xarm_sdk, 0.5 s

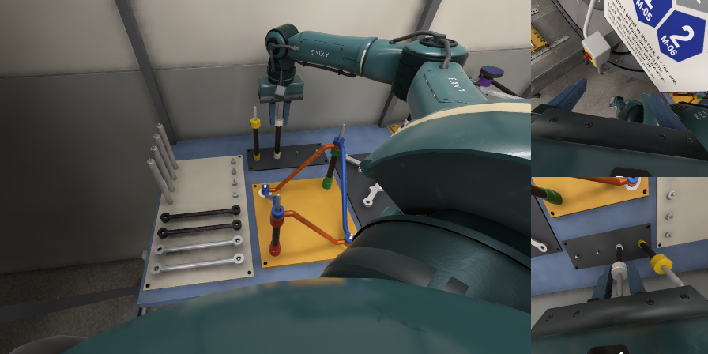R 503 -476 143, 0 1 -100, 53 84 1, 25. L 108 322 525, 54 -2 -84, 9 -99 8, 110. Base. Head -42 48. Camera 88 -53 560, 50 -45 -74, -67 -74 0
right.set_servo_cartesian([502.6, -476.1, 142.8, 179.7, -0.1, 147.7])
right.set_gripper_position(191)
left.set_servo_cartesian([107.5, 321.8, 524.6, 174.5, -32.1, 8.2])
left.set_gripper_position(850)
base.move(0.0, 0.0, 0.0)
head.move(-42.0, 48.0)

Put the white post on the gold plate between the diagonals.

right.set_servo_cartesian([480.4, -443.4, 176.9, 179.6, -0.4, 157.4])
right.set_gripper_position(1)
base.move(-0.1, 0.1, 0.0)
head.move(-41.8, 48.0)
